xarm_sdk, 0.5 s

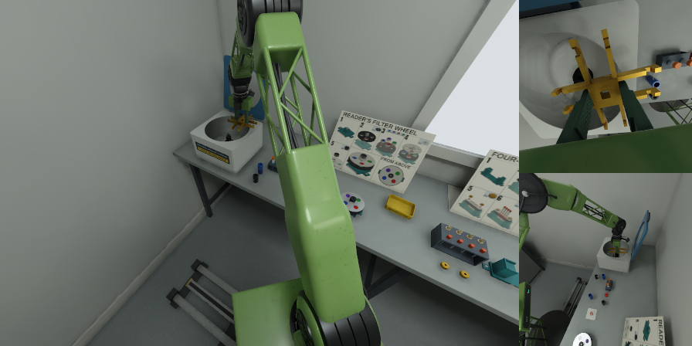R 948 74 213, 0 0 -100, -59 -80 0, 43. Base. Head -12 46. Camera 19 178 794, 68 -14 -72, -21 -98 0
arm.set_servo_cartesian([948.3, 74.0, 213.5, -179.8, -0.2, -36.4])
arm.set_gripper_position(347)
base.move(0.0, 0.0, 0.0)
head.move(-12.0, 46.1)

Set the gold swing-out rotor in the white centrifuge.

arm.set_servo_cartesian([998.6, 149.4, 195.7, -179.3, -0.3, -43.1])
arm.set_gripper_position(265)
base.move(0.0, 0.2, 0.0)
head.move(-11.8, 45.9)
